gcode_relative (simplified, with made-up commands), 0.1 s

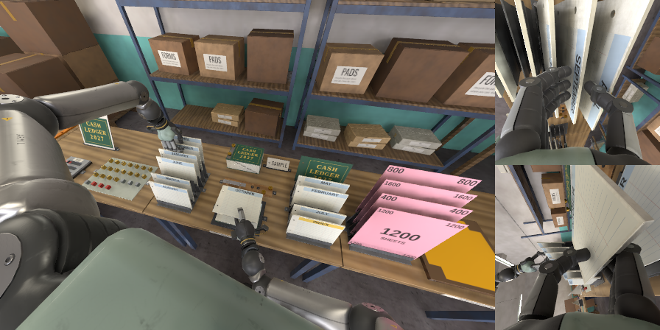R 427 210 124, 77 61 -20, -16 -13 -98, 0, tips 0 10 134, 23 27 148, 0 27 148, -23 27 147. L 555 605 267, 27 -2 -96, 95 20 26, 21, tips 0 20 145, 23 -18 147, 0 -18 146, -23 -18 146. Base. Camera 126 36 819, 60 27 -75, 41 -91 0

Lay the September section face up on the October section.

T1 G91 G1 X-0.3 Y-0.2 Z-1.7
T2 G91 G1 X-0.6 Y0.0 Z-2.1 A0.0 B0.0 C0.0 S20.4
